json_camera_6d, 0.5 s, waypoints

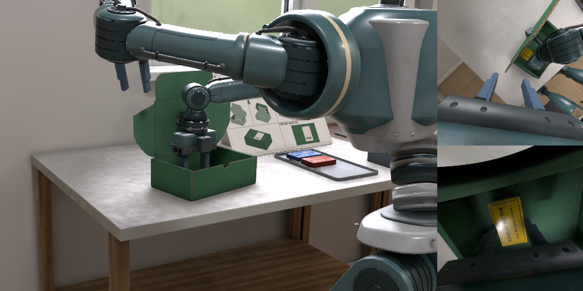R -63 83 1514, -3 97 23, 71 -14 69, 57. L -195 -141 1413, 10 86 49, 92 11 -38, 50. Base. Camera 465, 3 -97 -23
{"right": {"position": [-0.063, 0.083, 1.514], "rotation": [-0.705, -0.181, 0.686, 0.709, -0.138, 0.692], "gripper": 0.057}, "left": {"position": [-0.195, -0.141, 1.413], "rotation": [0.384, -0.490, 0.783, 0.918, 0.111, -0.381], "gripper": 0.050}, "base": [0.000, 0.000, 0.000]}

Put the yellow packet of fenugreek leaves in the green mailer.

{"right": {"position": [-0.063, 0.087, 1.515], "rotation": [-0.704, -0.183, 0.686, 0.710, -0.137, 0.691], "gripper": 0.072}, "left": {"position": [-0.195, -0.141, 1.413], "rotation": [0.384, -0.490, 0.783, 0.918, 0.111, -0.381], "gripper": 0.050}, "base": [0.000, 0.000, -0.001]}
